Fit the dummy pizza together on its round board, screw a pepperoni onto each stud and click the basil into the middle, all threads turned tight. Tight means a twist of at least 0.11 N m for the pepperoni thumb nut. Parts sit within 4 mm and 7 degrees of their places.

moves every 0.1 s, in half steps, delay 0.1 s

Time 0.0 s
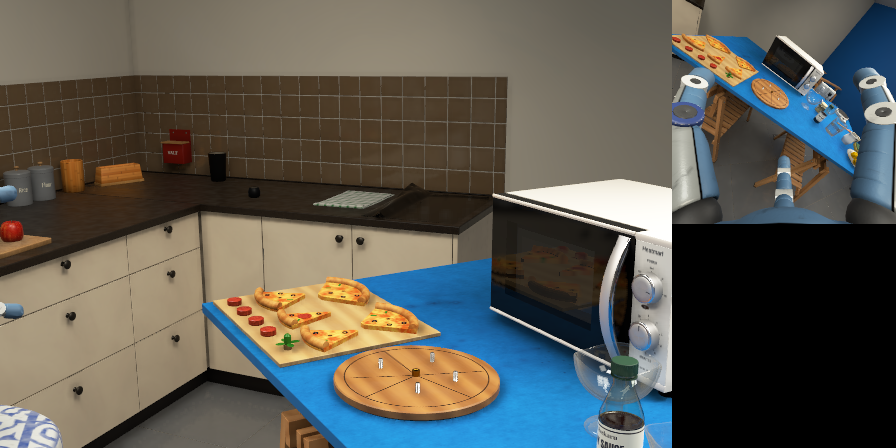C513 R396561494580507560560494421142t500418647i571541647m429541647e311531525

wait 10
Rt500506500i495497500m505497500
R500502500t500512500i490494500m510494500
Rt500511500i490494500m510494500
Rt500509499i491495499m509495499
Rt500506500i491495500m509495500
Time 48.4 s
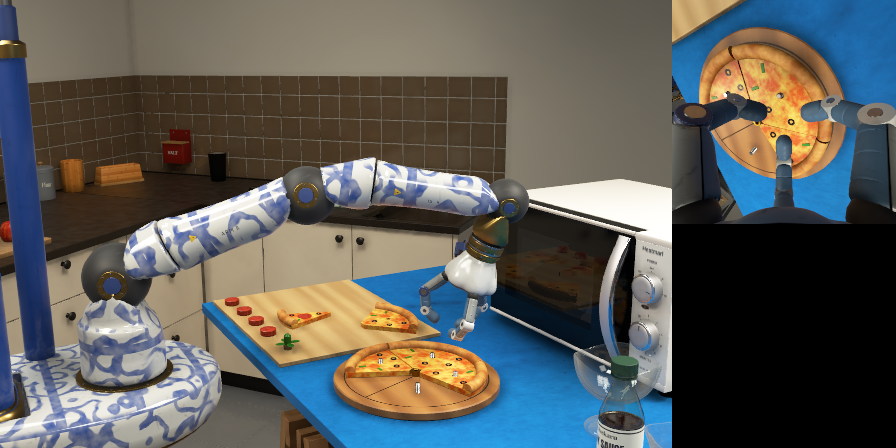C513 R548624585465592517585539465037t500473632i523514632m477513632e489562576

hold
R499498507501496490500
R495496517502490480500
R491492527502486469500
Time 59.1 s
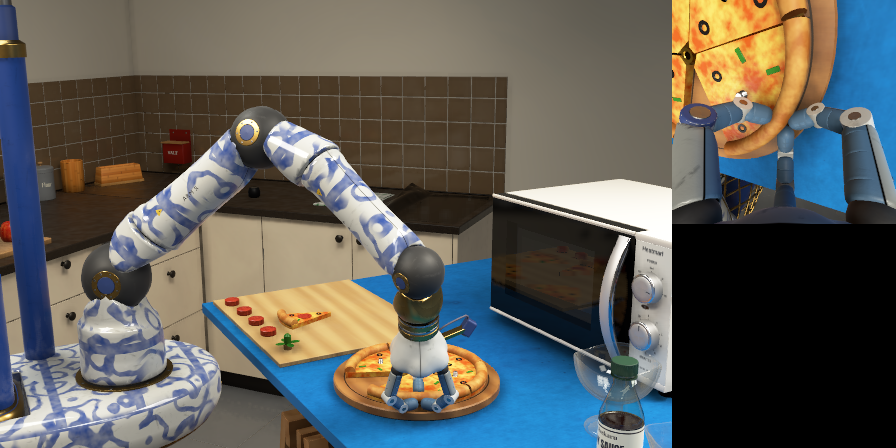C513 R532639543505594534495534406016t500478632i510508632m490508631e472536561

R500488500t500497500i503501500m497501500
R500478500t500497500i503501500m497501500
R500464500t500493500i511505500m490505500
R500452503501496499500t500496500i511505501m490505501
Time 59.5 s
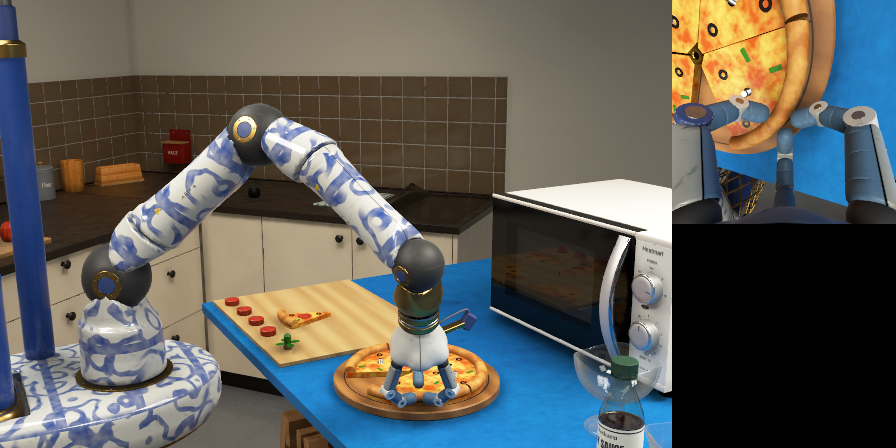C513 R532636543505594534495534406022t500475632i513509632m486509631e471535562

R493446510498476490500t500499500
R485446522492450479500
R472456547484426468500t500502500
R461468567476410461500i501500500
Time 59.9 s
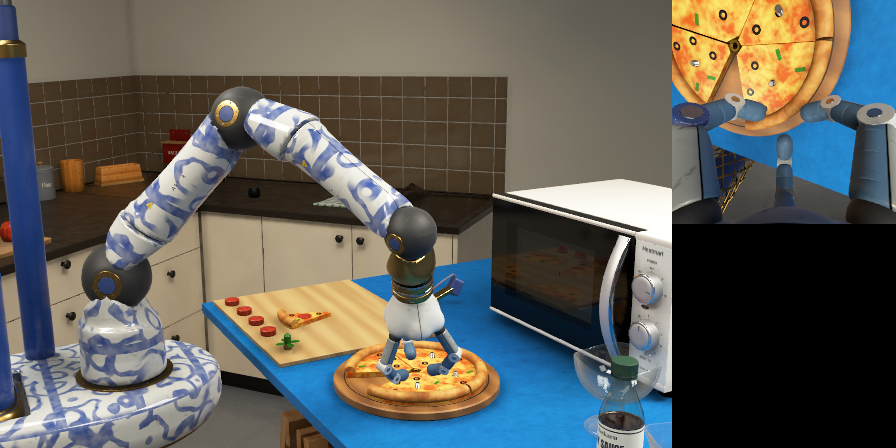C513 R529624548509595530531526408038t500472632i523514633m478514632e461525565

R453476582469402460500
R450482585465402461500
R450486588464402466500
R451488586464400471500
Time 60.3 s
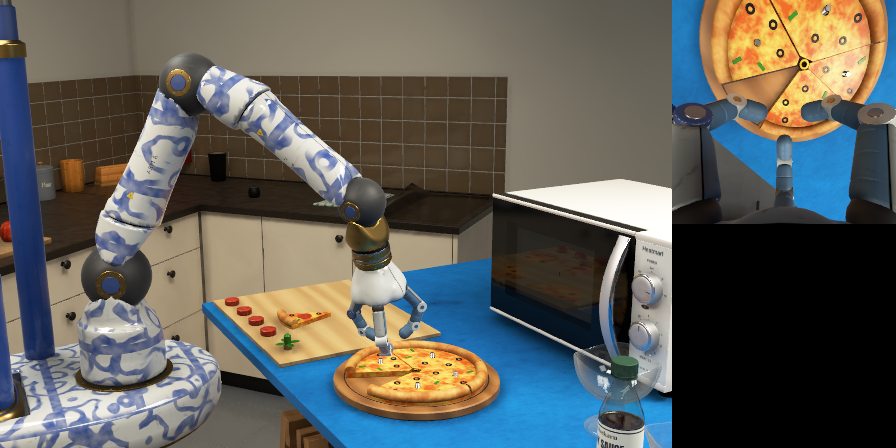C513 R520621563520597517582494443038t500473632i523514633m477514632e445516570

R451490586464400477500
R451492586463400481500
R451494586464398485500
R451496586469398489500
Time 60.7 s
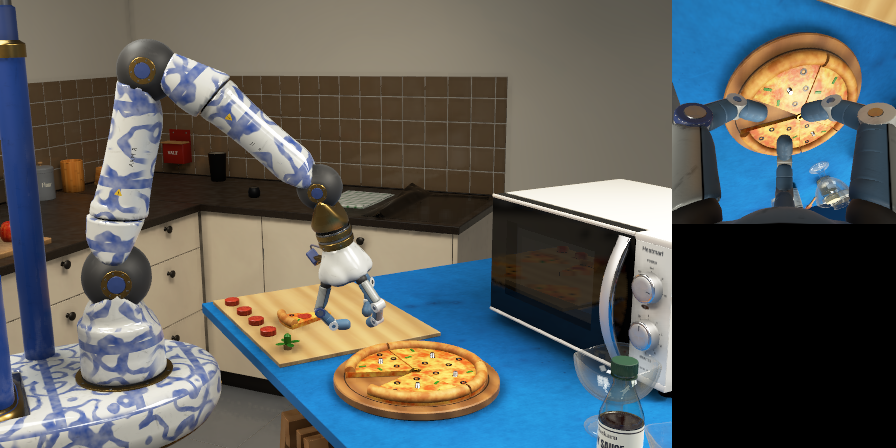C513 R508618584528596508591471528038t500473632i523514633m477514632e425510573

R451498586470398494500
R451500586470398494500
R453500585470396494500
R451502583472396495500
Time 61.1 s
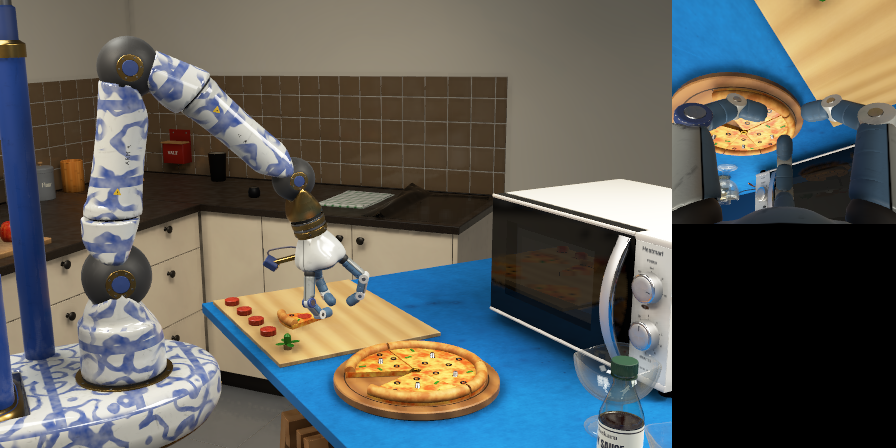C513 R497618602529596507542481589038t500473632i523514633m477514632e419509574

R451504586472398498500
R451508586472398498500
R453510585473396499500
R453512585473396502500
